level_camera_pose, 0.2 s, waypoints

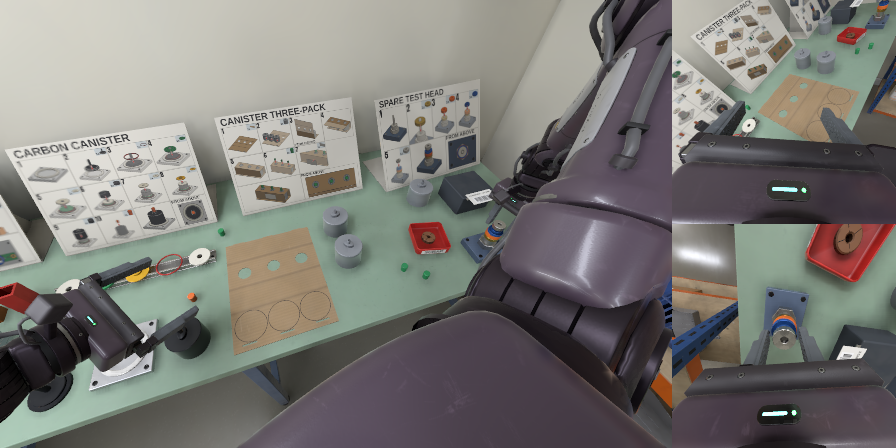R 435 546 459, 0 100 0, -53 0 85, 42. L -286 415 209, 42 45 79, 74 34 -58, 110. Base. Camera 652, 0 76 65, 100 0 0
R609636365500600500447500585042 L428604302542545579574534442110 B500500500

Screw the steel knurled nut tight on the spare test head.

R609636365500600500448500585000 B501500501
